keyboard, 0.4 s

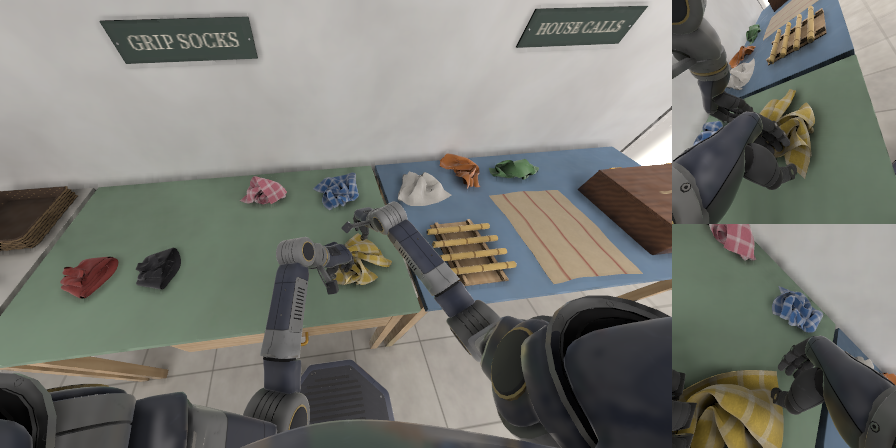R 87 646 464, -1 100 0, -28 0 96, 28, tips 15 25 124, 21 68 125, 4 69 125, -12 69 122, -28 71 109. L 11 645 311, 0 100 0, -81 0 -59, 28, tips 15 -26 124, 21 -69 125, 4 -68 125, -13 -69 122, -27 -71 110. Base. Camera 1493, 0 79 61, 100 0 0

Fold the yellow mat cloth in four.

R> f1 x1 ring 0 -1 0 L> a2 thumb 0 -1 0 ring 0 1 0
